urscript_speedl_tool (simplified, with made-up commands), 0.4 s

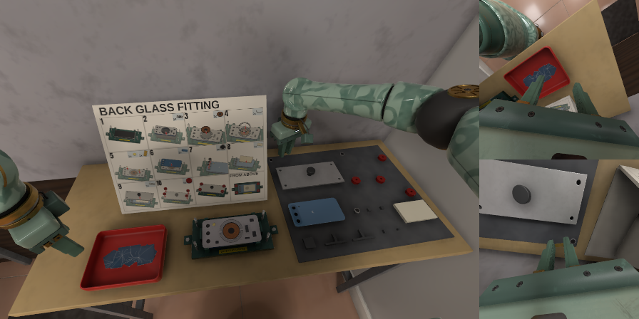R 148 487 463, -1 100 1, -88 0 -48, 18. L -347 419 152, 0 100 -1, -79 1 62, 56. Base. Head -7 49. Camera 547, 0 75 66, 100 0 0

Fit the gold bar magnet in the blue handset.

right: speedl(in_tool([0.242, 0.076, -0.064, -0.01, 0.01, -0.91]), a=5)
right: rq_move(221)
left: speedl(in_tool([0.000, 0.000, 0.000, 0.00, 0.00, 0.00]), a=5)
left: rq_move(124)
set_base([0.000, 0.000, 0.000])
set_head([0.00, 0.00])
